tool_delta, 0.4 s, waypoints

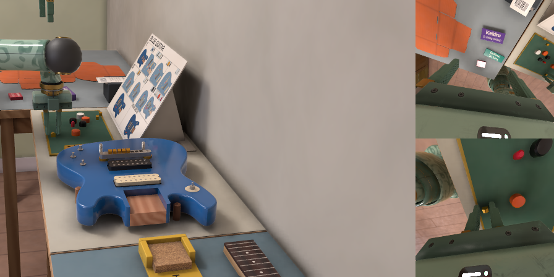R -435 608 1671, 0 100 0, 94 0 35, 21. L -565 335 2123, 0 100 0, 47 0 -88, 110. Base. Camera 627, 2 34 94, 100 -7 0

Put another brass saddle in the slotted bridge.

R500500501500500500488 L500500500 B500500500
